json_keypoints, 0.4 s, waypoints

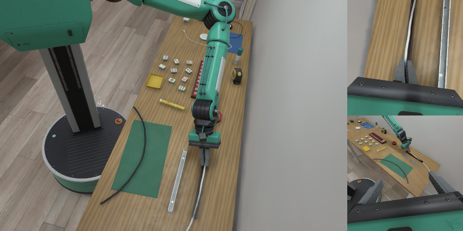R 578 -158 1224, -2 85 -53, 94 19 28, 110. L 618 441 836, 56 -8 -83, -56 -77 -30, 6. Camera 978 116 1695, -56 26 -79, 34 94 8
{"right": {"points": [580.3, -259.7, 1287.7, 516.9, -170.3, 1206.2, 639.2, -145.1, 1242.5]}, "left": {"points": [550.8, 450.2, 935.6, 610.4, 431.1, 832.4, 624.7, 450.8, 840.2]}}

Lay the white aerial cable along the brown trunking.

{"right": {"points": [579.9, -259.5, 1287.6, 516.7, -170.1, 1206.1, 638.9, -145.0, 1242.5]}, "left": {"points": [496.2, 491.7, 933.3, 557.4, 469.7, 831.9, 569.2, 485.4, 837.7]}}
